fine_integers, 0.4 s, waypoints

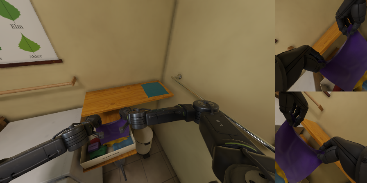R 511 -73 287, 30 8 -95, 92 24 31, 0, tips 14 39 102, 19 48 105, 4 43 106, -10 40 102, -23 42 92. L 512 68 289, 29 -8 -95, -92 24 -31, 0, tips 13 -38 103, 19 -46 106, 4 -43 104, -10 -39 101, -23 -42 92. Base. Head -20 35. Camera 137 -30 751, 76 -28 -58, -34 -94 0
51061,-7276,28677,17832,23195,3677,0,1360,3913,10198,1864,4793,10475,417,4271,10573,-1015,4018,10216,-2318,4165,9187,51192,6819,28907,-17891,23234,-3661,0,1319,-3752,10273,1876,-4584,10563,370,-4310,10390,-998,-3914,10116,-2290,-4172,9192,0,0,0,-3501,6195

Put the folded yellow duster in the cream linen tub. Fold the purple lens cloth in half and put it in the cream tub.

57013,-7376,18193,18130,23597,2868,0,1507,5255,9517,1741,3890,10103,367,3585,10246,-1013,4005,10209,-2311,4162,9187,57482,6670,19062,-18214,23656,-2845,0,1534,-5367,9478,1676,-3185,9964,395,-4095,10256,-1021,-3859,10057,-2286,-4167,9192,-5,-5,0,-3504,6196
